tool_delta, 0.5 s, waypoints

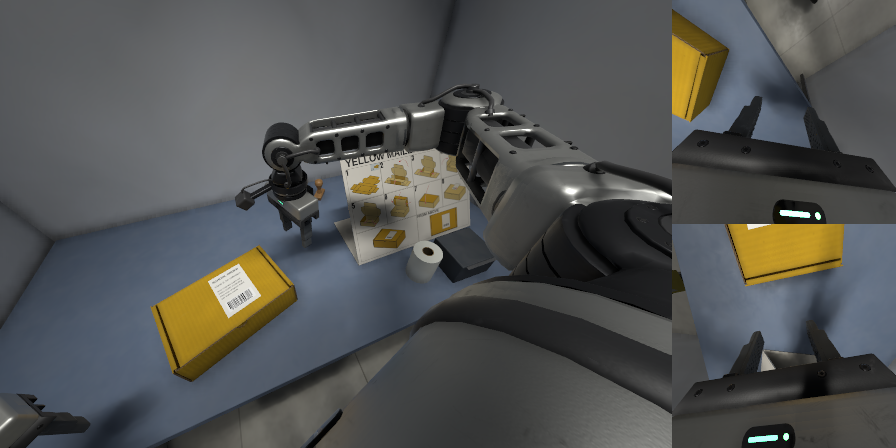R -90 375 351, -2 100 2, -71 -3 71, 60. L -365 407 -7, -7 99 8, -42 4 -91, 60. Base. Head -39 45. Camera 542, 0 70 71, 100 0 0

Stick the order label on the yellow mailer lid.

done
